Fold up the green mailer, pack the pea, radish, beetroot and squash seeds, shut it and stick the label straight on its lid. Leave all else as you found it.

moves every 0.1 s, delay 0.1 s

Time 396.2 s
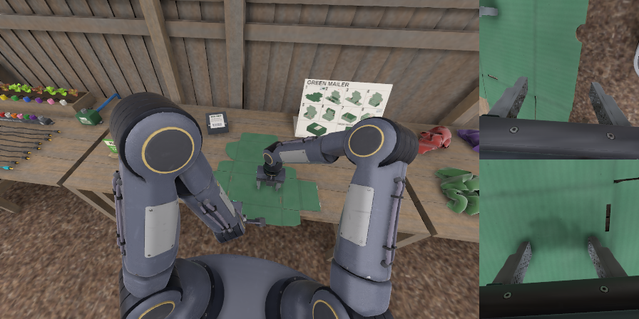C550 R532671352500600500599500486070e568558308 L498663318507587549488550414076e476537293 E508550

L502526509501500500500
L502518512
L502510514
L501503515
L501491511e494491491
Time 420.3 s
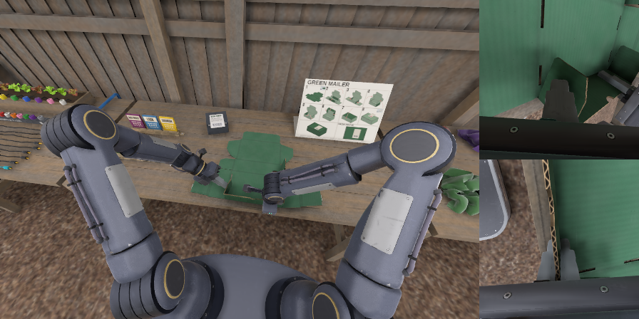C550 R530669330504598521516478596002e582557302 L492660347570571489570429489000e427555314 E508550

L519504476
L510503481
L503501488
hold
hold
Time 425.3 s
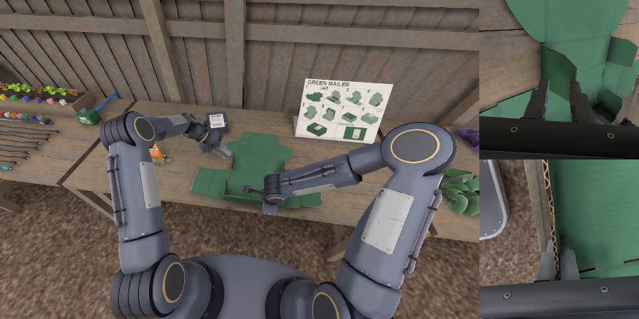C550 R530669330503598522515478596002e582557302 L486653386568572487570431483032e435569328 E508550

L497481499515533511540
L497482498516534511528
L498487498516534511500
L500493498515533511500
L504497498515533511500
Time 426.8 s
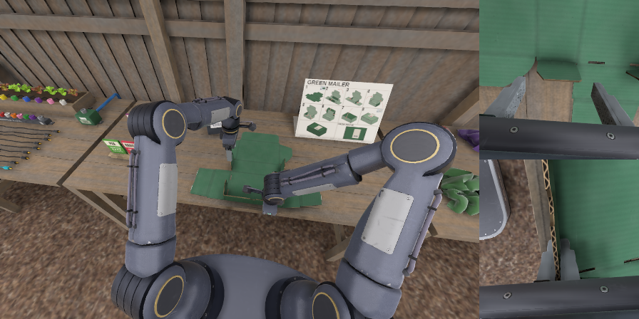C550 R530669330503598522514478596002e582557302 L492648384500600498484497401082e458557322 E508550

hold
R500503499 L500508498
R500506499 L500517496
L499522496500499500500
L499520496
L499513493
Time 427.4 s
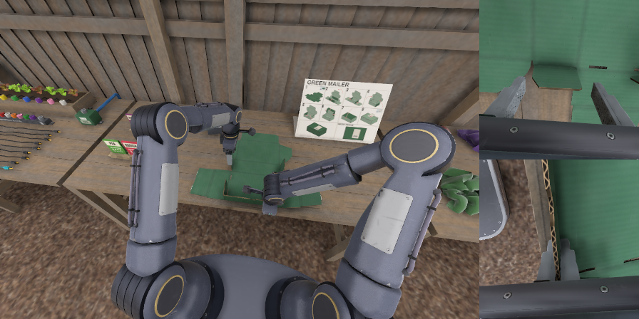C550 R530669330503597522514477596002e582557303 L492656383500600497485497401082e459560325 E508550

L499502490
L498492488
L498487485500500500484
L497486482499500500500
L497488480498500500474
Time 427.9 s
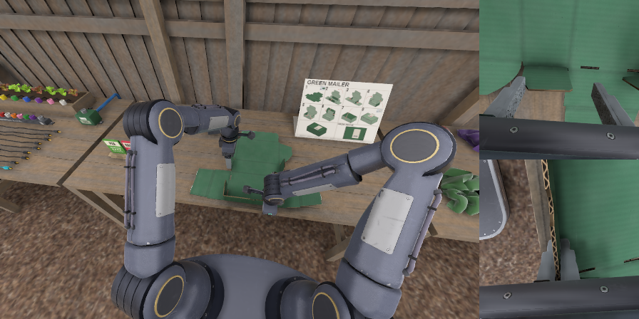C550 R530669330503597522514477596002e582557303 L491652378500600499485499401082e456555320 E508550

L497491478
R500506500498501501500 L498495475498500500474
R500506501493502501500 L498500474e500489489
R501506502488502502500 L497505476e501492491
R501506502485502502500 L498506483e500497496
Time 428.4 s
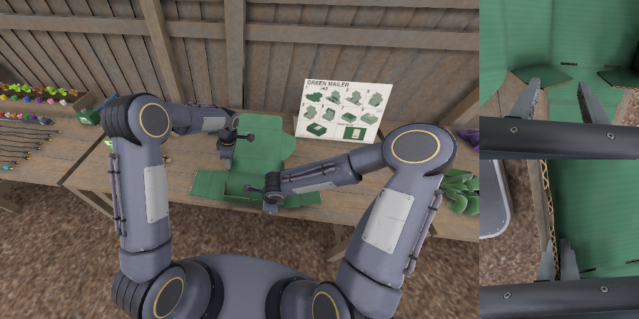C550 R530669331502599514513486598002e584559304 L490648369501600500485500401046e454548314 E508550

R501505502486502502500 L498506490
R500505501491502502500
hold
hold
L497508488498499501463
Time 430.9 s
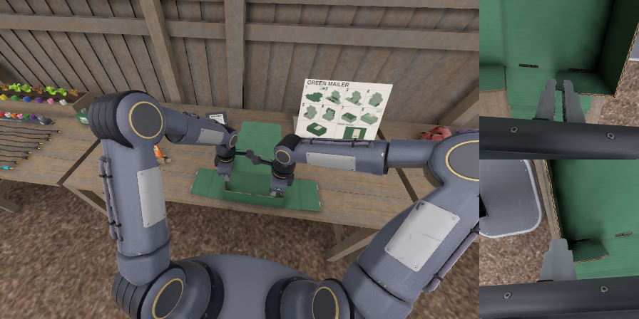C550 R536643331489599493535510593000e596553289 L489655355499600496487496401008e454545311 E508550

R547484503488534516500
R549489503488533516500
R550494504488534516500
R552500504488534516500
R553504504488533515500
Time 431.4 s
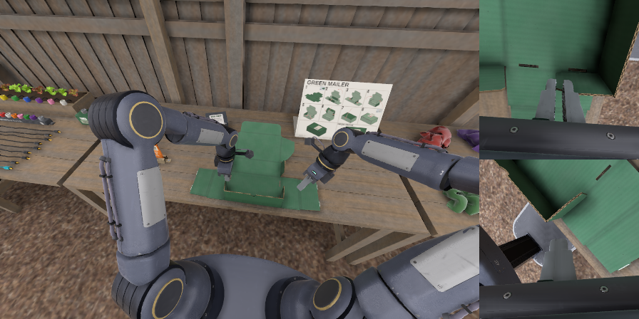C550 R561638333455589490573543552000e611554271 L489655355499600496486496401008e453545311 E508550

R553509503488532515500e524518481
R551513504488532515500e524521484
R545517505488532515500e522523487
R536521506489529513500e519523492
R528532507493520508500
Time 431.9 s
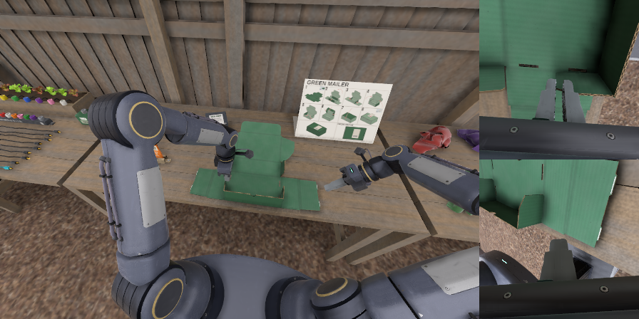C550 R586646336431572506572569497000e622565264 L488655355499600496486496401008e453545311 E508550

R519542507
R506547507500501500500
R496546507
R494529504
R497511501
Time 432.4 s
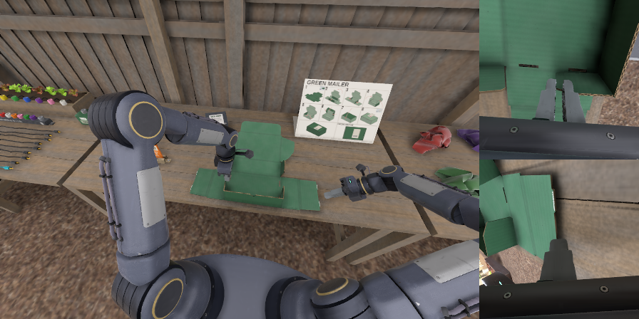C550 R590667339430570509570571490000e628580270 L488655355499600496486496401008e453545310 E508550

hold
hold
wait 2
R498499500
hold
hold
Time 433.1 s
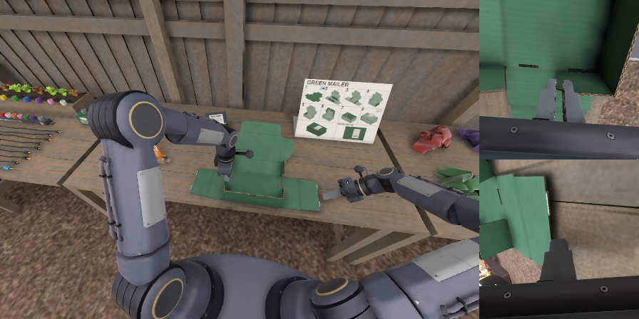C550 R590667339430571510570571490000e628579270 L488655355499600496486496401008e453545311 E508550

hold
R499477498500500500530
R498457495500499500500
R495452492502493497500
R489462492505486493500
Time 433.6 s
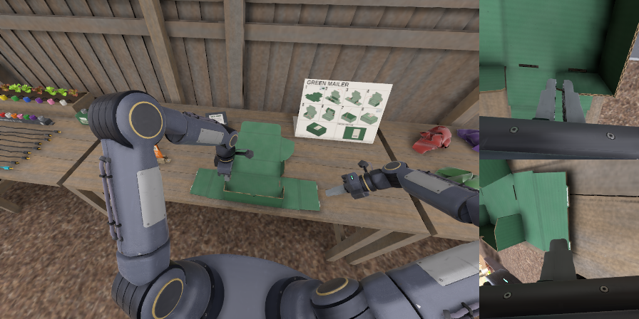C550 R589654337431572508571570493000e624570267 L488655355499600496486496401008e453545311 E508550

R477468492508479490500e484474497
R464473492509475488500e482476502
R455477493509474488500
R450481494509475488500
R451487494508476488500
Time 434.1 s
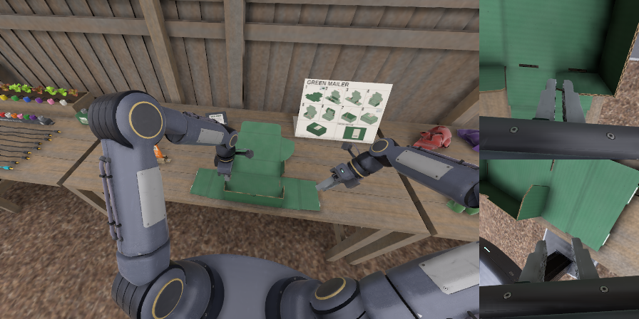C550 R574641334444583495578554530030e617559267 L489655355499600496487496401008e453545311 E508550

R448490495509474487500
R450496496510472487500
R450500496511470486500
R451506496511469486500
R451510497511469486500e475501536
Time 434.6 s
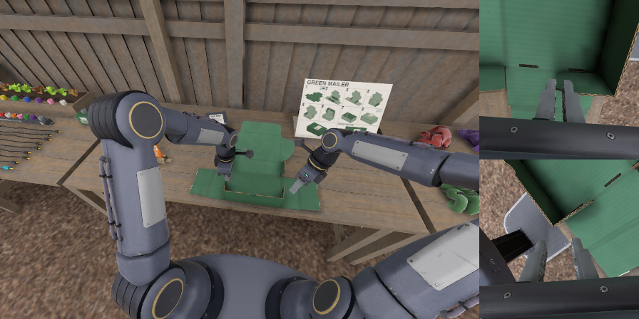C550 R546639331473596490558524578030e603551279 L489655355499600496487496401008e454545311 E508550

R455515498511469485500
R462519498511469485500
R476526499508475488500
R489532499506483492500
R497539500503491496500
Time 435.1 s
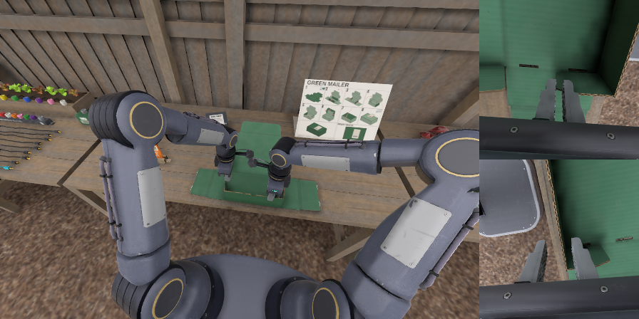C550 R530651331499600499518501598030e589555296 L489656355499600496487496401008e454545311 E508550

R499542499
R500539499e497521520
R500532499501500500470
R500518500
hold
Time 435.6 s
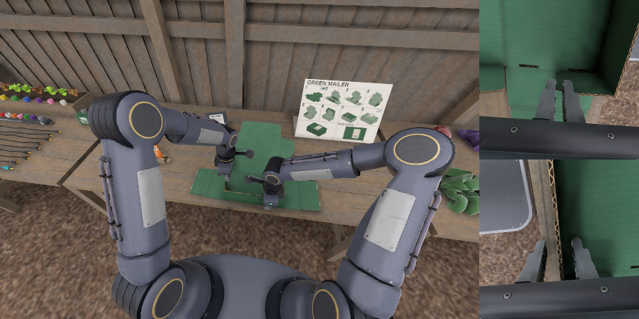C550 R530669331500600500515500599030e586563305 L489655355499600496487496401008e454545310 E508550

hold
hold
hold
hold
R500500500501500500500
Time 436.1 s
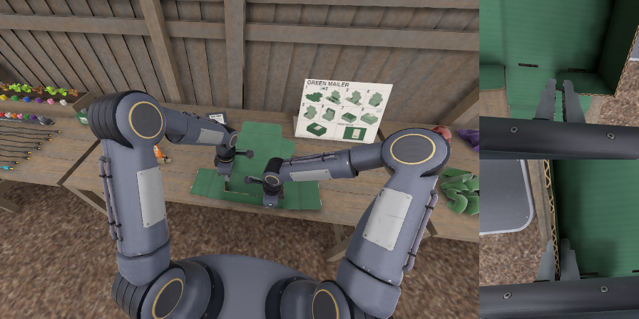C550 R530669330500600498515502599003e587563306 L489655355499600496487496401008e454545310 E508550

L499506502501500499540
L499494503501501499540
L500480506502502500540
L501475512502502500540
L502477519501501500540
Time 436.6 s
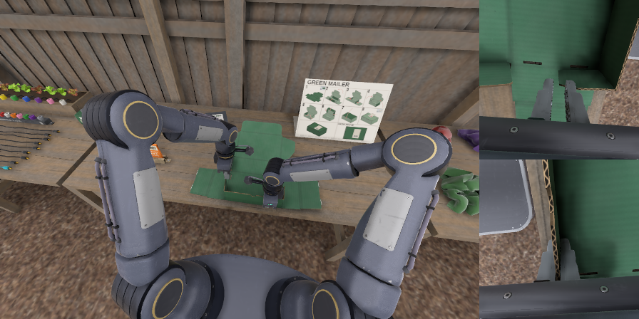C550 R530669330500600500515500599002e587563305 L489649357499600497485497401029e452543308 E508550

L503486530500500500540
L504491539500500500529
L505497543
L505501541
L504502526
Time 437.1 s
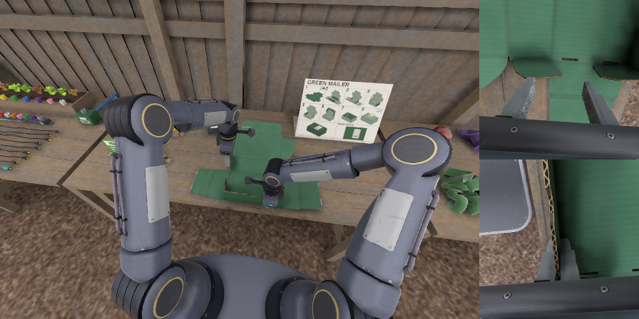C550 R530669330500600500515500599002e586563304 L491645377499600497485497401072e456552317 E508550

hold
hold
hold
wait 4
R501501499 L499500499
hold
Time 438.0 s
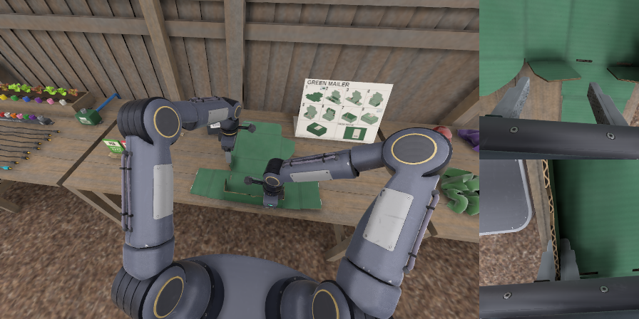C550 R530669330500600500515500599002e586562304 L491646379499600497485497401072e457553319 E508550

hold
hold
R500504498 L500513499
R499507498500500500500 L500525497
L499521494
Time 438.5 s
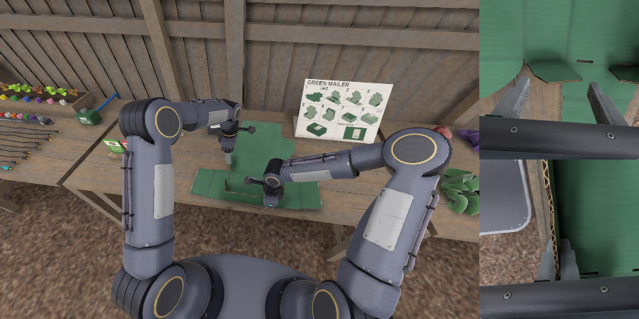C550 R530669330500600501515499599002e586562305 L491651379499600497485497401072e457555321 E508550

L499506491
L497495487
L497493482
L497494479
L497496479
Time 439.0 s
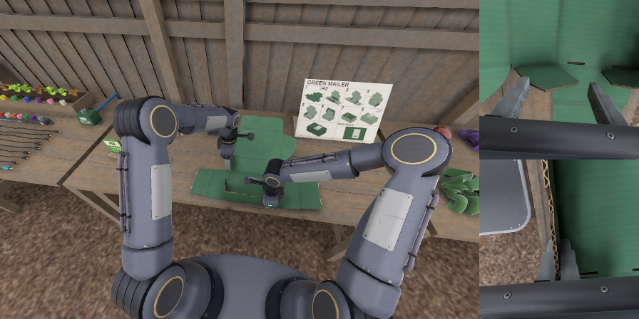C550 R530669330500600501515499599002e586562305 L490651373499600498485498401072e456552318 E508550

L498498486
L499500493
hold
L500501498499501500460
L499501498499501500460
L499501498499500500460
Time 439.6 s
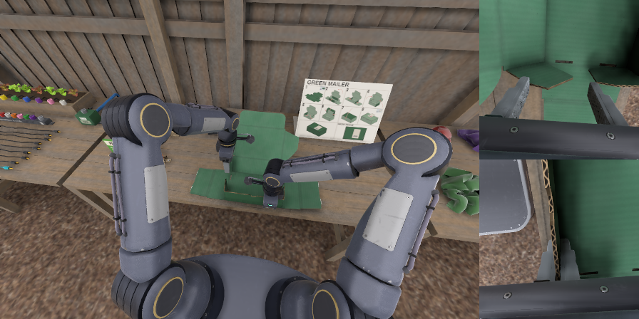C550 R530669331500600501515499599002e586562305 L490650369499600498484498401072e454549315 E508550

L499501498499500500460
L500501498499500500469
L500501499
hold
hold
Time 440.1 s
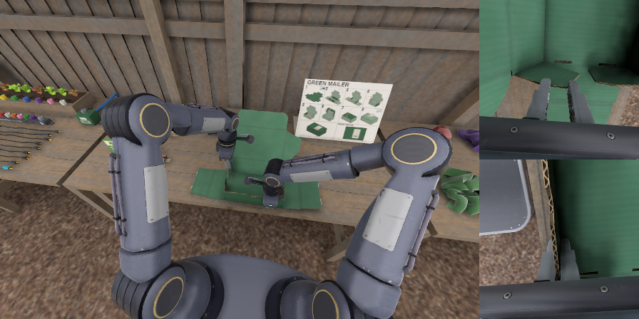C550 R530669331500600501515499599002e586562305 L490650369499600497484497401020e454549315 E508550

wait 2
L500501496500500500511
L500501494500500500522
L499501492
L499501493500500500530
L499502492
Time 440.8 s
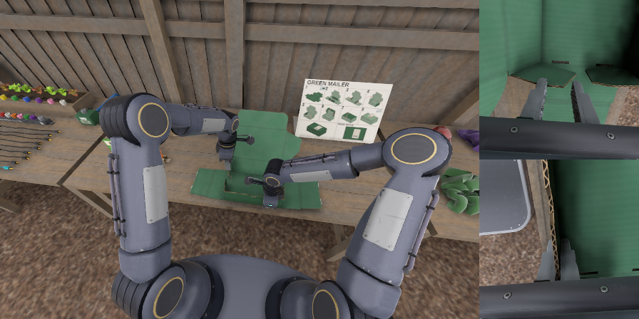C550 R530669331500600501515499599002e586562305 L490650367500600498484498401044e454548314 E508550

L498503491
L498503490
L498504488
L498504488
L498505487
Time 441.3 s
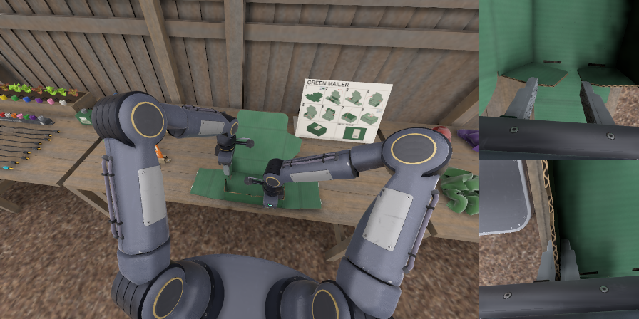C550 R530669331500600501515499599002e586562305 L489650363500600498484498401052e453546311 E508550

L498505488
L498506488
L499506488
L499506489
L499506493
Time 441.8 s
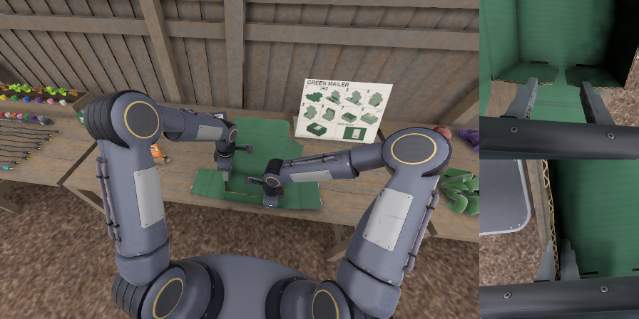C550 R530669331500600501515499599002e586562305 L489652357500600498484498401052e452544310 E508550

L499505497
hold
L500504499
hold
hold
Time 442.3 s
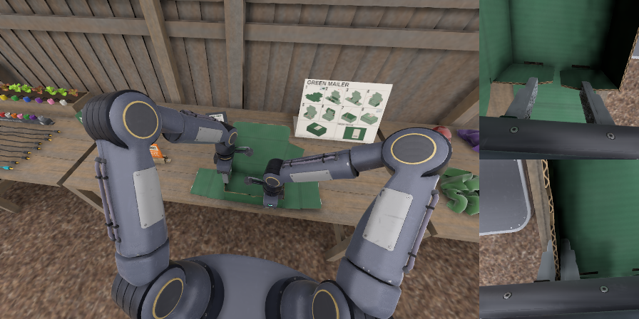C550 R530669331500600501515499599002e586562305 L488653356500600498484498401052e452544310 E508550

R499504498 L500505500
R499501498499500500528
L500506500
hold
hold
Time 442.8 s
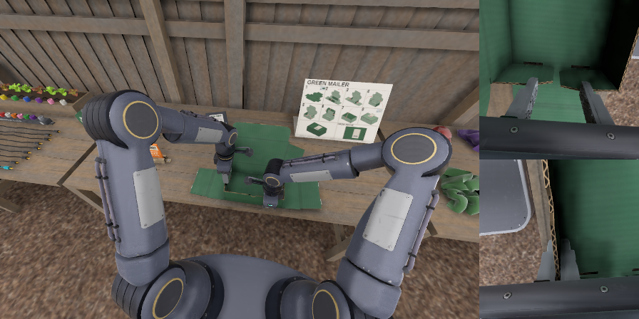C550 R530669331500600501515499599002e586562305 L488653356500600498484498401051e452544309 E508550

hold
hold
hold
hold
R500495500
R500476500
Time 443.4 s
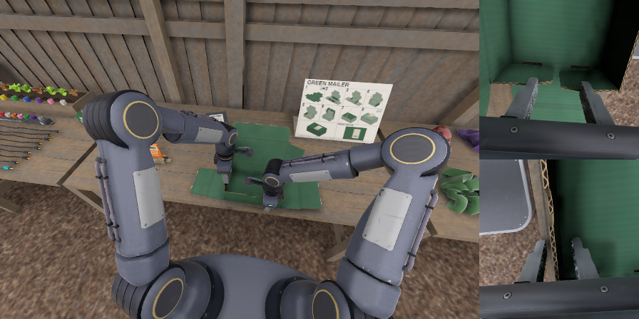C550 R530669330500600500515500599030e586562305 L488653356500600498484498401052e452544310 E508550

R500455500500501501470
R501448499499503501500
R503452499497507503500e512483475 L500505500
R512463500494517508500
R525473501491528513500
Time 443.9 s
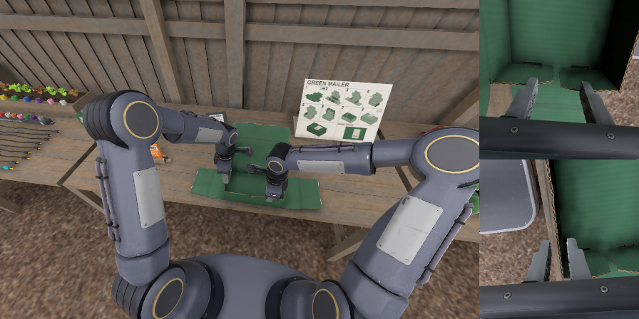C550 R530650330498600499520502598012e590554295 L489653356500600498484498401052e453544310 E508550

R538481501489533515500
R546484502488533516500
R550489501488533516500
R551494502488533516500
R551500502489532515500e525510472
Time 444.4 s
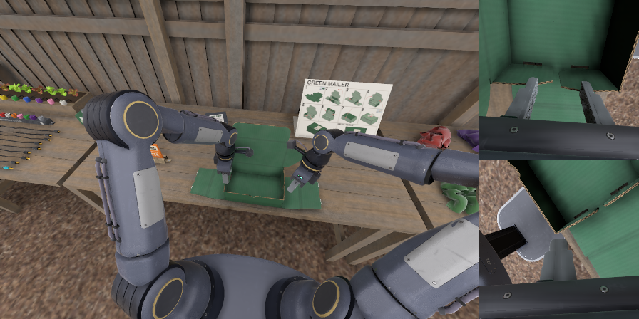C550 R550639331468594489564530571000e605552276 L488653356499600498484498401052e452544310 E508550

R551504502489532515500
R552509501489532515500
R551513502489532515500
R545517503489532515500
R542522504489532515500
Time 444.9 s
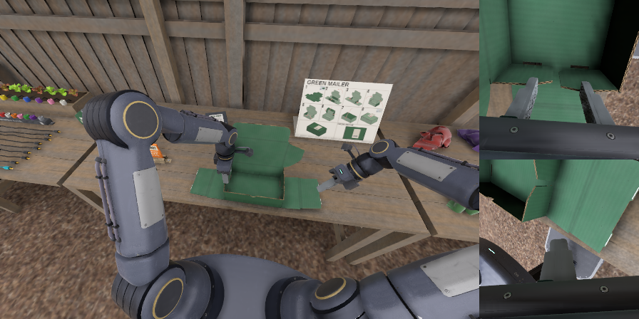C550 R576642333440580499578559519000e617558264 L488653356499600498484498401052e452544310 E508550

R533531505493521510500
R523540506
R511549507e517537514
R502549506e514536515
R498533503500500499500
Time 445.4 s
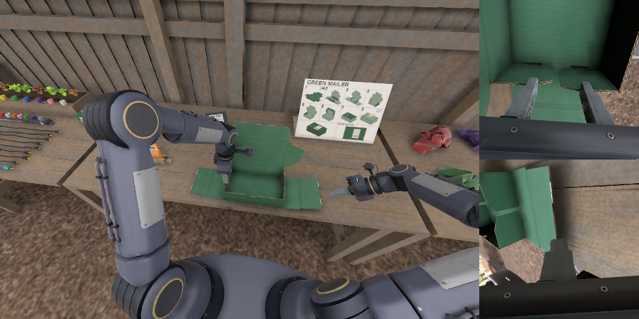C550 R592662336430570511569571489000e628577267 L488653356499600498484498401052e452544310 E508550

R498512501
hold
hold
hold
hold
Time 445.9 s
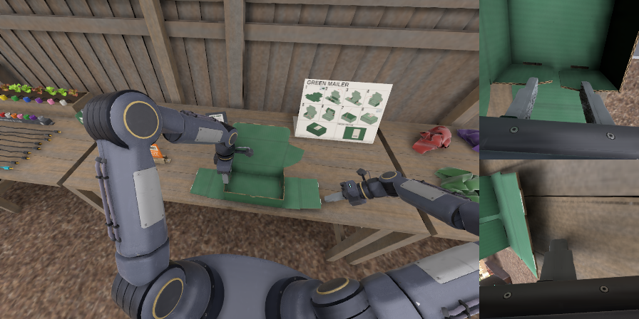C550 R592668337430571511570571489000e629579268 L488653356499600498484498401052e452544310 E508550

R499498500
hold
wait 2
R488499502 L499506501
R478500504 L499507501
R472500505
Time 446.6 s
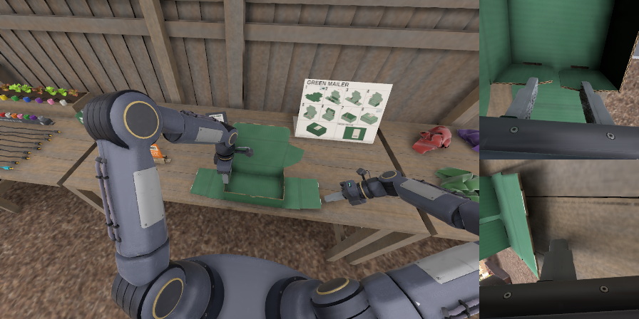C550 R589668338430571511570571489000e628579269 L488653356499600498484498401052e452544310 E508550

R475498504500500500540 L499507501
R481484502500500500540
R488469501500500500540
R490464500500500500540
R488467500500500500540
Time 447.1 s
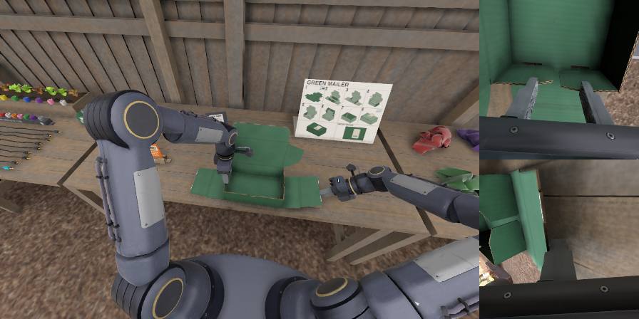C550 R580662339430571511570571489000e625574270 L488653356499600498484498401051e452544310 E508550

R479472501500500500540
R471479503500500500539
R465484505
R462486506
R460490506e493495509
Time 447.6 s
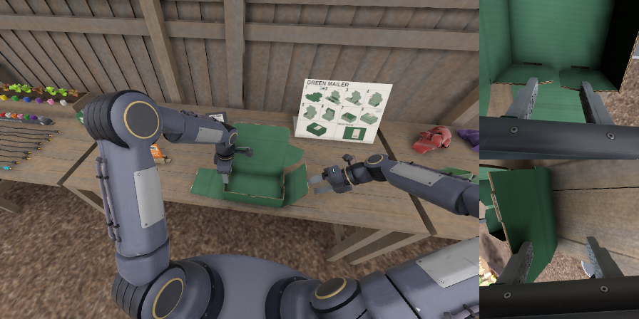C550 R567648341430571512570570489068e618563270 L488653356499600498484498401051e452544310 E508550

R460494506502500500500
R462502506504500498500
R464509507507500495500
R472515509508501490500
R478517510508501485500
